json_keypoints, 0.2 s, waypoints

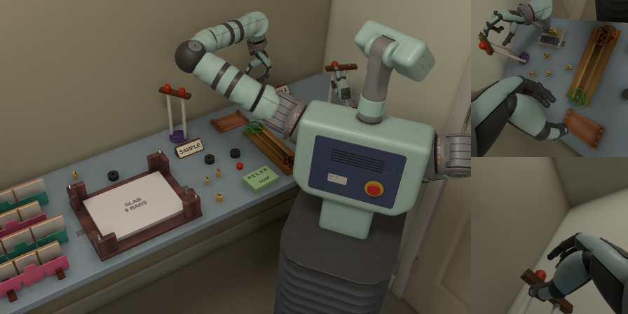R 525 188 198, 82 57 0, 1 0 100, 33, tips 12 8 105, 12 71 105, 6 37 62. L 343 428 240, -18 44 -88, -52 71 47, 38, tips 13 -14 104, 20 -64 105, 6 -65 105. Base. Camera -1104 -79 1221, 70 28 -66, 37 -93 0
{"right": {"points": [426.5, 119.1, 198.6, 524.8, 187.6, 171.6, 525.1, 187.7, 224.4], "thumb": [12.3, 8.2, 104.6], "index": [12.5, 70.7, 105.5], "middle": [5.5, 36.8, 62.0]}, "left": {"points": [365.3, 374.9, 344.9, 328.1, 448.8, 253.3, 358.1, 407.7, 226.2], "thumb": [13.0, -14.2, 104.4], "index": [19.7, -64.0, 104.9], "middle": [5.5, -65.0, 105.0]}, "base": [0.0, 0.0, 0.000]}

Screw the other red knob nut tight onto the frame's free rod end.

{"right": {"points": [426.6, 119.2, 198.6, 525.0, 187.6, 171.4, 525.3, 187.7, 224.4], "thumb": [12.4, 7.9, 104.6], "index": [12.5, 70.2, 105.5], "middle": [5.5, 36.8, 61.4]}, "left": {"points": [333.3, 388.0, 330.5, 299.3, 463.7, 239.1, 321.8, 417.8, 211.3], "thumb": [12.8, -14.1, 104.4], "index": [19.7, -64.1, 104.9]}}
